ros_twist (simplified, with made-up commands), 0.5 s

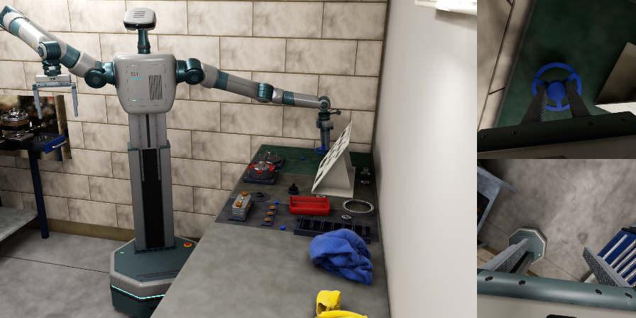R 467 -379 415, 0 0 -100, 0 -100 0, 128. L 126 994 63, -1 12 -99, 100 4 0, 41. Base. Camera 2400 -97 880, -91 23 -34, 24 97 1

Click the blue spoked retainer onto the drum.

right_twist: {linear: {x: -0.001, y: 0.000, z: 0.000}, angular: {x: 0.00, y: 0.00, z: 0.00}}
right_gripper: {position: 0.128}
left_twist: {linear: {x: 0.076, y: -0.151, z: 0.124}, angular: {x: -0.01, y: -0.04, z: -0.50}}
left_gripper: {position: 0.031}
cmd_vel: {linear: {x: 0.000, y: 0.000}, angular: {z: 0.000}}
